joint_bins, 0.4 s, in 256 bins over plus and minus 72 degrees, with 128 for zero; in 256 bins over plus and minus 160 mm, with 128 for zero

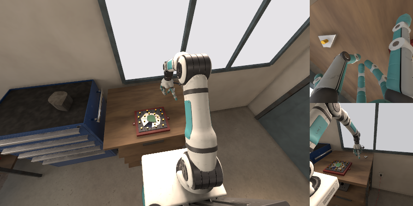R joints 3 44 84 0 53 -104, 673 -29 84, -2 -1 -100, -20 98 0, 16, tips 0 -16 147, 109 -36 133, 10 13 147, -9 13 147, -113 -36 129. Torso joints 725. Base. Camera 18 175 804, 61 -10 -79, -16 -99 0

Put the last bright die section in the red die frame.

137 149 90 128 144 118 26 128 128 128 127 128 129 128 128 128 128 128 128 128 128 128 128 128 128 128
